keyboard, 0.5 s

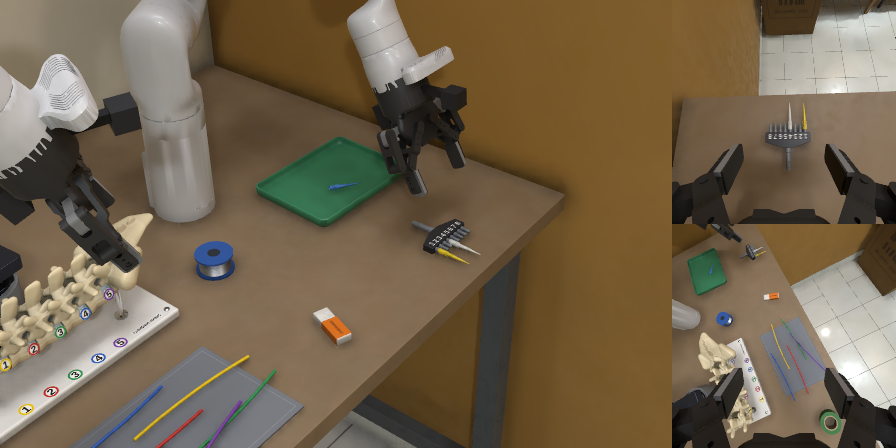R -226 534 750, 38 87 30, 43 12 -89, 85. L 121 738 1149, 38 87 -32, -65 0 -76, 85. Camera 1640, -2 58 81, 100 3 0

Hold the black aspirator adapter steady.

L> d3 f29 s3
